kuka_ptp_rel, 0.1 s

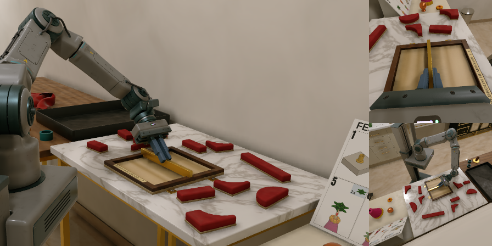R joints -12 63 -49 101 -2 49 -67, 423 -313 39, -53 -52 -66, -70 71 0, 10. Torso joints 504. Base. Camera -892 -479 515, 96 8 -27, 9 -100 4

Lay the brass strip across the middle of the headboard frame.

PTP_REL {A1 -0.01, A2 0.15, A3 0.11, A4 0.05, A5 0.05, A6 -0.11, A7 0.12}
GRIP(25.2)
